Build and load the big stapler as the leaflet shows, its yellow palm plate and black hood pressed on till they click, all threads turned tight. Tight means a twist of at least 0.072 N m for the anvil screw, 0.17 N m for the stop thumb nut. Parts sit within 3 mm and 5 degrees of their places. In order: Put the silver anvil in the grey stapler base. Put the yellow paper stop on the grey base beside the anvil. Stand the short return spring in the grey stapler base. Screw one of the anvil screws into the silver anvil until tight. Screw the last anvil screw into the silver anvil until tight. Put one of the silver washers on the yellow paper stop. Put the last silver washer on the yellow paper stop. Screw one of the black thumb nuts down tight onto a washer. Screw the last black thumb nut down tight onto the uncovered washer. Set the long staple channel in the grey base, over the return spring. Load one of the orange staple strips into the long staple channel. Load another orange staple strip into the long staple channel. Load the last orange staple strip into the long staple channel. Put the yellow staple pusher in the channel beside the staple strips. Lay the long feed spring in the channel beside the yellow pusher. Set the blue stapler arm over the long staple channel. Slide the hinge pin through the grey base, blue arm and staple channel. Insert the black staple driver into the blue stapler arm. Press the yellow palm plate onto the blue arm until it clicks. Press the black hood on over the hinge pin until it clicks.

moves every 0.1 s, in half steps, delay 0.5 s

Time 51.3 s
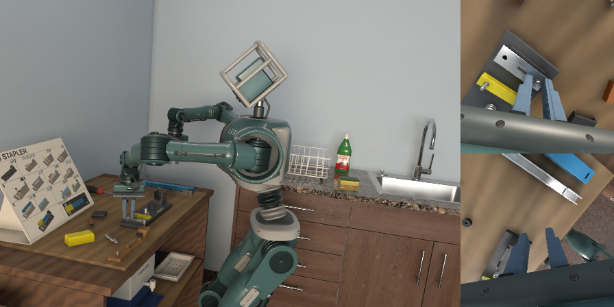C511 R445603685500600500585500553025e495545741 L417637597500600499406499466016e451558535

L500500500499390502500
L500500500500390500500
L500500500500390500500
L500500500500390500500e499490504
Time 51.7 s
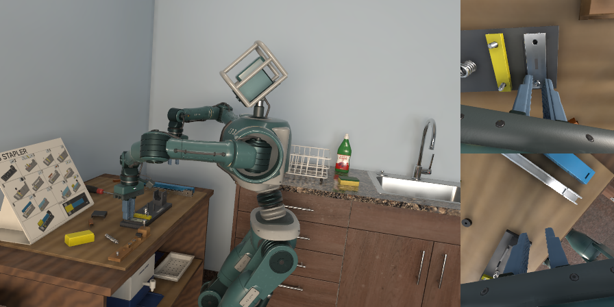C511 R445604685500600500585500553025e495546741 L417637597499600499462499408016e451556535

L499500502500390500500
L500500500500390500500
L500500500500390500500
L500500500500398500484
